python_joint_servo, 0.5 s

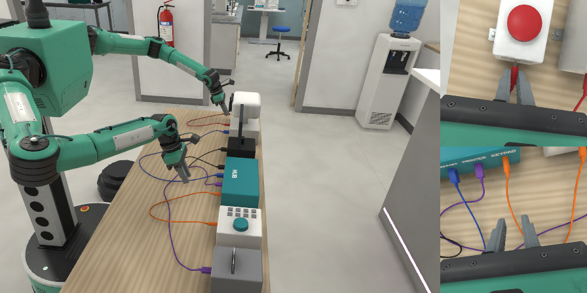R joints 72 52 -85 108 59 -73 60, 617 -260 927, 34 0 -94, -1 -100 0, 25. L joints 69 54 -86 82 -116 54 -144, 720 407 870, 43 0 -90, 0 -100 0, 11. Torso joints 684. Base. Camera 775 -1108 1573, -5 85 -52, 100 8 4
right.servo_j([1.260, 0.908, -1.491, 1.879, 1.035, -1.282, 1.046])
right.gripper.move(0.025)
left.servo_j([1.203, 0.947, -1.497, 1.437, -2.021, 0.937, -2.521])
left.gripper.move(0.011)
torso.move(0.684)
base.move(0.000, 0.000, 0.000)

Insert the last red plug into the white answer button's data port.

right.servo_j([1.260, 0.904, -1.492, 1.870, 1.037, -1.281, 1.042])
left.servo_j([1.202, 0.909, -1.489, 1.371, -2.026, 0.902, -2.543])
left.gripper.move(0.000)
base.move(0.000, 0.000, 0.001)
